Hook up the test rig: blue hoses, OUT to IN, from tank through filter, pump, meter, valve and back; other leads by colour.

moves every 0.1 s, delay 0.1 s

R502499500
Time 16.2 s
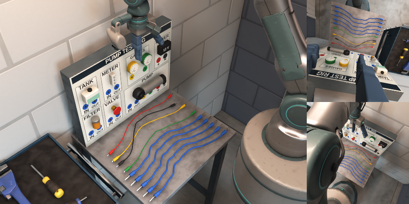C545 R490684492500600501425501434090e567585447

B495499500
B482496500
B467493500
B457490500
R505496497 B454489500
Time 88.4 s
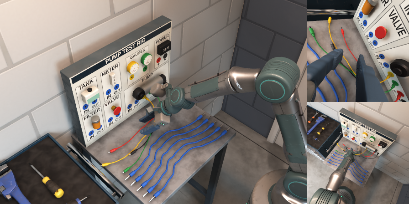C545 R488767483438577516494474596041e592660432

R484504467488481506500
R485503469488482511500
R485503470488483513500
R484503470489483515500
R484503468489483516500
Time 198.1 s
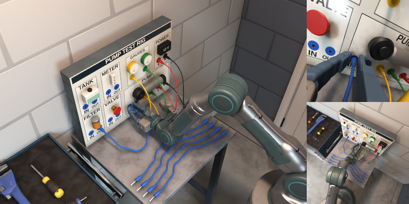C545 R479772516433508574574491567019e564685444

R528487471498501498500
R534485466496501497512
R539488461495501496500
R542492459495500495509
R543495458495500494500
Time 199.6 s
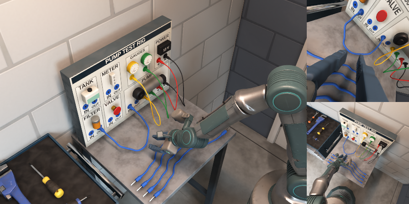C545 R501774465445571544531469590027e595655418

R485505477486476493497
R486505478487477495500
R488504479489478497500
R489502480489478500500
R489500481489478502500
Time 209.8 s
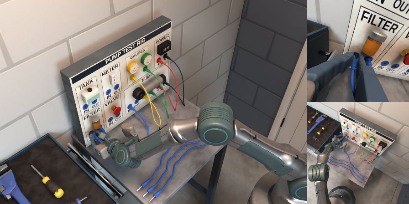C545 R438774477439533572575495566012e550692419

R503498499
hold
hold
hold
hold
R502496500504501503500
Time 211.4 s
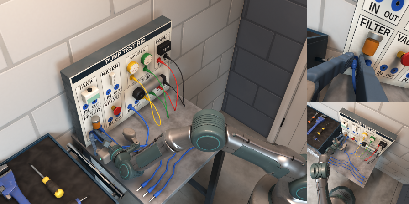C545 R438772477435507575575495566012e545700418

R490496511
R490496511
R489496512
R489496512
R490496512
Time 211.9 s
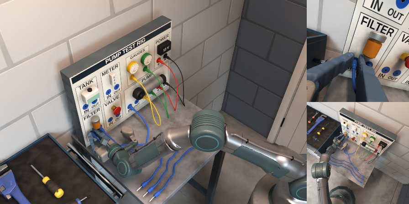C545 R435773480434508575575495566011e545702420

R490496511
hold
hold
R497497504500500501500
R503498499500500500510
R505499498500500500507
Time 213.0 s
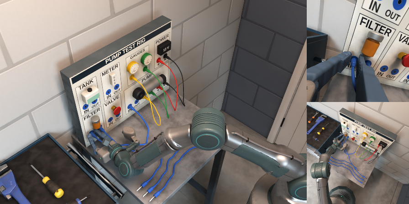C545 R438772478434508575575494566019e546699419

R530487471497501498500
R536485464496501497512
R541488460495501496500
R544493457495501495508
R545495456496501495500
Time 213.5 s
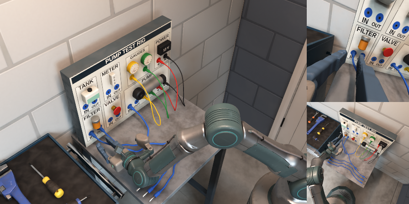C545 R454767461435514575575495566031e556684409

R546496458496502495500
R549498471497507497500
R550500487499514499497
R545503506501521500500
R539503519502526501492
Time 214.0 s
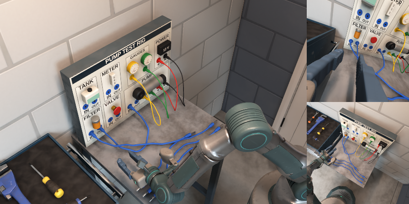C545 R479766444444522580581494559039e567672398

R535504525503528501500
R534504525503528501496
R533503524502528501500
R532502522502528501500
R531502520501528501500
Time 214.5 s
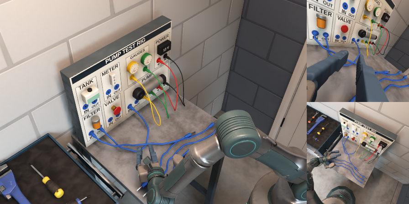C545 R498768456487518598599495514027e560679398

R529502519500527502496
R529501517499527502500
R528501516498527501500
R527500515498527501500
R526499515497527502500
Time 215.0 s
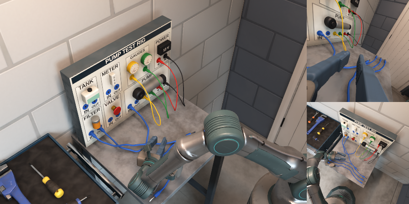C545 R514770467541520589591497459023e552688408

R526499514496526502500
R526499513495526502506
R525500512494526501500
R523502512494525501540
R519507509495521501537
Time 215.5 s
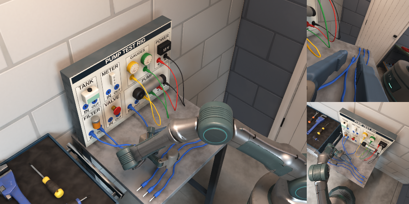C545 R526770473575528560564494423029e550692421

R514512507496516501540
R508512503498508500519
R504509501499502500500
R502504499
hold
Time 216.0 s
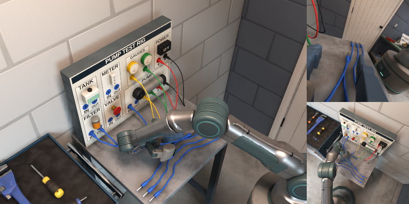C545 R532776477587531539544489411086e549698430

hold
hold
hold
R505502498500499500489
R509506495500497500466
R513510491500496500500
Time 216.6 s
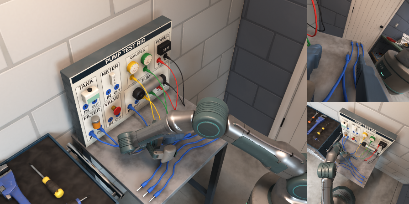C545 R534778476586531541546489412074e549698429

R516512489500495500468
R514510491500496500500
R509506494500497501500
R505502498
hold
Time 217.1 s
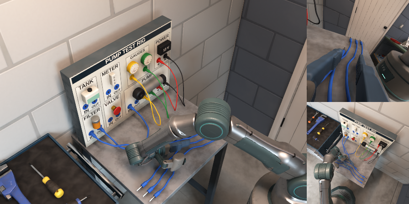C545 R539783472583531546552489415042e550695426

R501499500
hold
hold
hold
R499495495500500500507
R495490489500500500522
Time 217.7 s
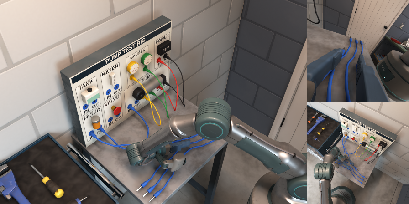C545 R539782471583532546551489415042e550695425

R490485480
R488481473500500499535
R486480470
R486482471500500500505
R490493478
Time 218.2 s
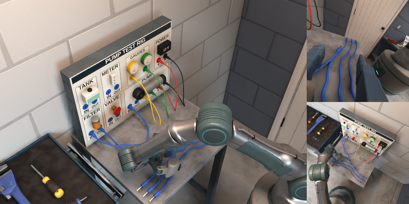C545 R532774459583531546552489415084e550693419

R495504487
R499509495
R501507499
R502503500
hold
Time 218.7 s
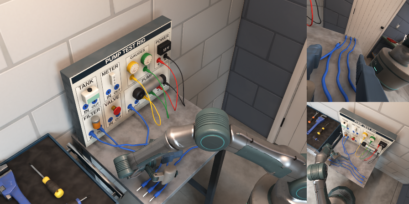C545 R529777454583531546552489415086e548695415

hold
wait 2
R503500507500500500490
R506501517500501500466
R510502529
R513502538500501500470
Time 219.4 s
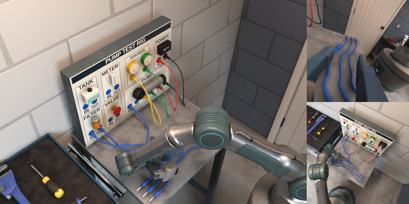C545 R531777459583531546551489415051e548695417

R515503541500501501500
R517505540500501501494
R518505534
R518505528501500500508
R517505522
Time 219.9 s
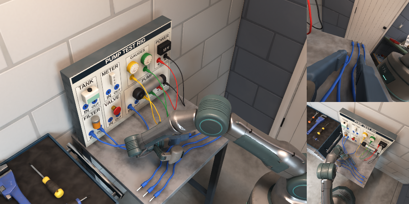C545 R539780479584531544549489414031e551695429

R516505517500500500511
R513503511
R509501507
R504500503
hold
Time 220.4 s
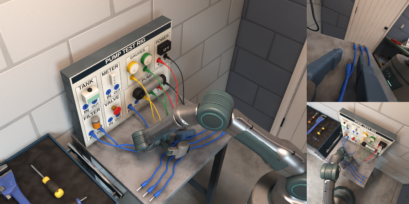C545 R545783487584531544549489413043e553695435

hold
hold
hold
R500501503500499501476
R499503505500498501500
R499504505500498500500
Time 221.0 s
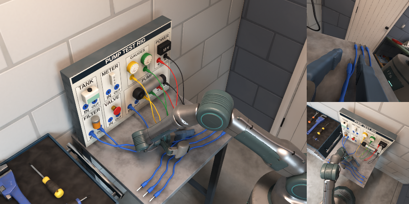C545 R545784488583532545550489414037e552695435

R499505503
R500506502
R501505501
R501503500
R501502500500499501500
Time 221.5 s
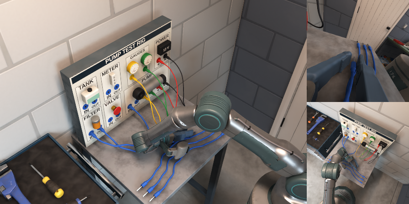C545 R544787489583531546551489415019e551697436

R499501503500496500500
R498499506500493500500
R497499507500491500500
R497499507500491501500
R499505504500494500500
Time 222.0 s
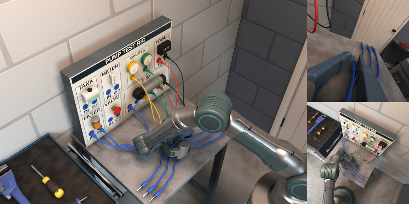C545 R542787491578531555560489421019e551696435

R500509502
R501507501
R501502500500500501500
R501502500499500501482
R501502500
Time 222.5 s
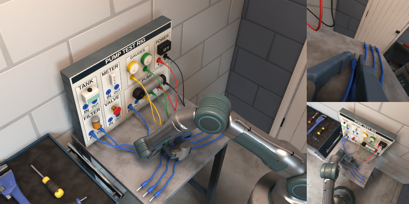C545 R542790492576531558563490423018e551697434

R502502499499500500500
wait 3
R502501499
hold
hold
R502497499
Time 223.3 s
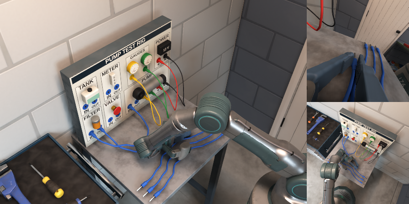C545 R542790492575531558563490423013e551697434

R501490499500498500500
R498475498499492501500
R493463495497486503500
R482461488495480503500
R471466481495476502500
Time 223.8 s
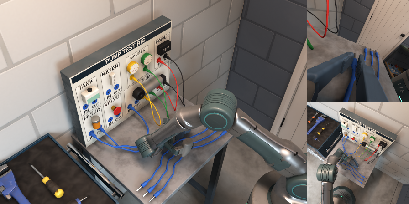C545 R540781491568534565572489431013e556688430

R464471477496475501500
R462473476497475501500
R462473475497475501500
R462472474497475501500
R462472475498476502500
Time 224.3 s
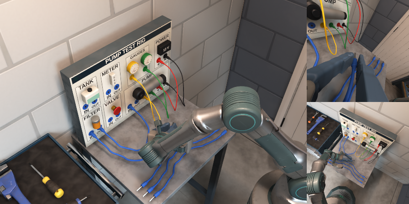C545 R521765479531541586595487472013e568672414

R461473476499477502500
R459472482499478501500
R456471488500479502500
R455471498501481502500
R456471505502484502500
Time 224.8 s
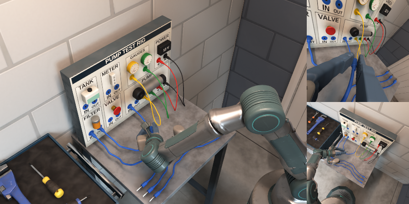C545 R495749467489543590598489517012e578664407

R456472512503486502500
R456472515504486502500
R457473517505486502500
R458476516505486502500
R457483512505483502500
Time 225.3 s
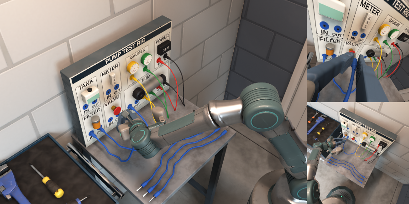C545 R473735473467537587591488539012e577665410

R458491510504482501500
R466498510503485501500
R476502511501490501500
R486502509500495501500
R493500507
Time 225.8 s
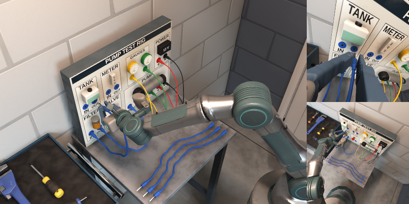C545 R453731479445532577578486561012e572668415

R499499504
hold
hold
hold
hold
R500499501
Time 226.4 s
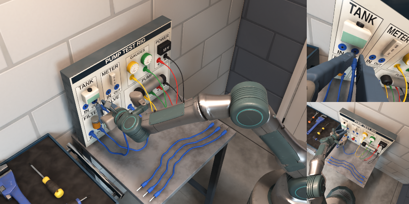C545 R451732481444532576577486562012e571669416

R499499503
R499499504
R499499504
R499498503
R498498503
